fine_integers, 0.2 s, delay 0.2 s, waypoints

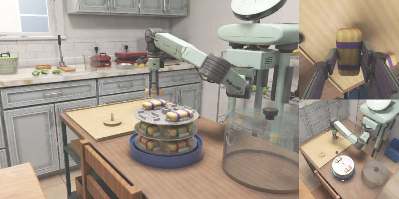R 584 -216 140, 0 -1 -100, -57 -82 1, 39. Base. Camera 1287 825 417, -53 -81 -26, -84 55 0
58415,-21572,14035,29919,-9318,17,3937,0,0,0

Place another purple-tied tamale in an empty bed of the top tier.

64127,-13862,16545,28762,-12564,24,3553,20,3,2
